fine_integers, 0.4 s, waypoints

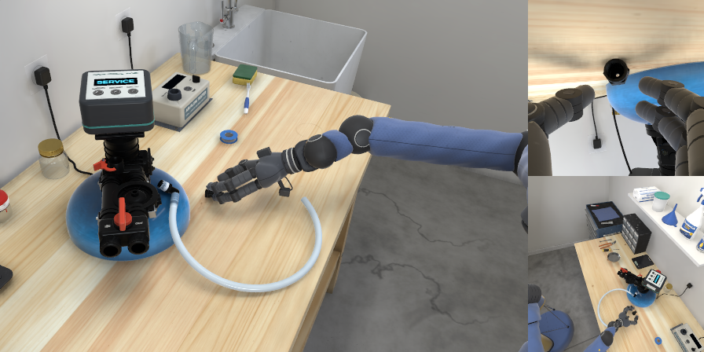R 367 -885 46, 75 -43 -50, 57 81 17, 48, tips 0 -36 177, 15 35 178, -15 35 178. Camera 720 62 869, -35 -71 -62, -92 39 7
36689,-88473,4629,7289,19678,-1941,4787,0,-3578,17687,1517,3460,17802,-1517,3459,17802

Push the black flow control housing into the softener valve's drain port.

37128,-88646,2862,7283,19654,-1949,4792,0,-3591,17692,1517,3493,17838,-1517,3493,17838
